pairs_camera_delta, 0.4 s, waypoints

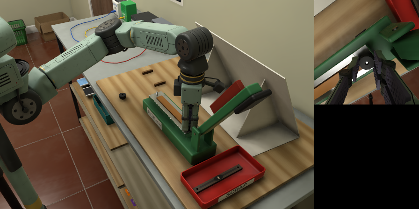R 96 49 799, 3 79 61, -12 61 -78, 25. Camera 638, -3 -79 -61

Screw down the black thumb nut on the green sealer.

position x=+0 y=-1 z=+0 rotation rx=+1.4 ry=+40.8 rz=+31.4 grip=-4
